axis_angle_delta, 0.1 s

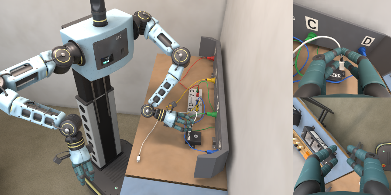R 414 -417 178, 38 -18 -91, -90 16 -41, 22, tips 19 -19 131, 19 19 131, -19 19 131, -19 -19 131. L 509 123 120, 81 52 -26, 58 -76 28, 0, tips 19 2 131, 19 -7 132, -19 -12 131, -19 11 130. Base. Camera 973 -634 1062, -53 53 -66, 71 70 -2

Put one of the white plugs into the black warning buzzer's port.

right position: 0.0 0.0 0.0; gripper: 2.2; thumb: 0.0 -0.1 0.0; index: 0.0 0.0 0.0; middle: 0.0 0.0 0.0; ring: 0.0 0.0 0.0
left position: 1.3 1.8 -1.1; rotation: 0.99 -0.09 -0.06 15.0; thumb: 0.0 -3.5 -3.0; index: 0.0 4.7 -5.0; middle: 0.0 4.7 -4.5; ring: 0.0 -4.7 -4.6
